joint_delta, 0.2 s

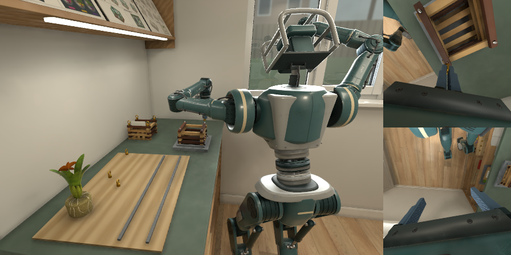R joints 161 39 -113 98 -34 109 -123, 302 -182 458, 0 0 -100, 0 100 0, 110. L joints 88 49 -78 91 -91 101 166, 503 269 166, 1 1 -100, 83 56 1, 5. Torso joints 384. Base. Camera -757 493 550, 94 -10 -34, -12 -99 -2

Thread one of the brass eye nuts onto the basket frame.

L493504498504496494520495 B500500500
